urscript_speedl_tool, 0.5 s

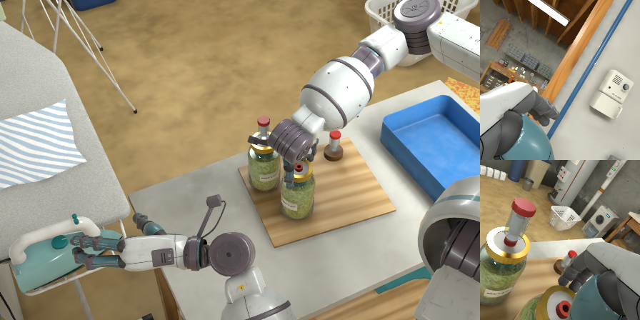R 110 1297 1179, 0 100 1, 44 0 90, 91, tips 21 3 153, 30 114 155, 6 114 155. L -291 1007 758, -73 31 61, 68 31 66, 119, tips 21 14 152, 30 -130 154, 6 -130 154. Base. Camera 1481, -3 73 68, 100 4 0

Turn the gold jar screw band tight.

speedl(in_tool([0.000, -0.001, -0.001, 0.00, 0.01, -1.15]), a=5) # right
rq_move(62) # right
set_thumb([0.000, 0.000, 0.000]) # right
set_index([0.001, -0.002, 0.000]) # right
set_middle([0.000, 0.000, 0.000]) # right
speedl(in_tool([0.000, 0.000, 0.000, 0.00, 0.00, 0.00]), a=5) # left
rq_move(0) # left
set_thumb([0.000, 0.000, 0.000]) # left
set_index([0.000, 0.000, 0.000]) # left
set_middle([0.000, 0.000, 0.000]) # left
set_base([0.000, 0.000, 0.000])
